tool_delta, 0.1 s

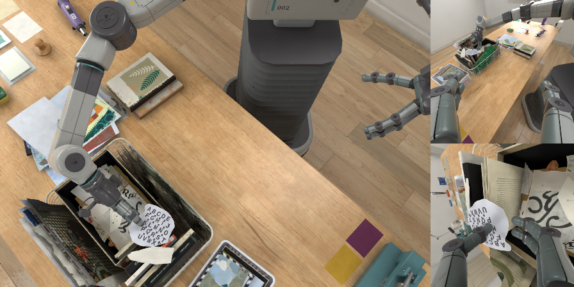R -213 937 188, 55 71 -44, -55 71 44, 32, tips 0 -25 146, 12 24 147, -12 24 147. L 345 657 384, -84 54 8, 16 10 98, 126, tips 0 75 145, 12 -74 147, -12 -74 147. Camera 1847, 0 92 40, 100 0 0

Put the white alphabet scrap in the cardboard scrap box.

R500490508500500500501t500500500i500500500m500500500 L500500500500500500500
